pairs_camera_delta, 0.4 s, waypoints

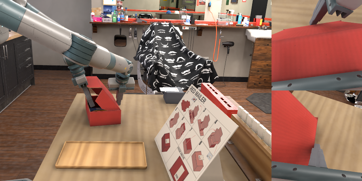R -93 65 1479, -14 70 70, 97 -5 24, 0. L -233 64 1444, 31 87 38, 25 31 -92, 44. Base. Camera 594, 3 -95 -31

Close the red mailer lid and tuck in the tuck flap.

R: position x=-1 y=+0 z=+0 rotation rx=+0.0 ry=-0.1 rz=+0.2 | L: position x=-7 y=-9 z=-4 rotation rx=+1.6 ry=+2.1 rz=-4.7 | base forward=+0 left=+0 turn_left=+0.0
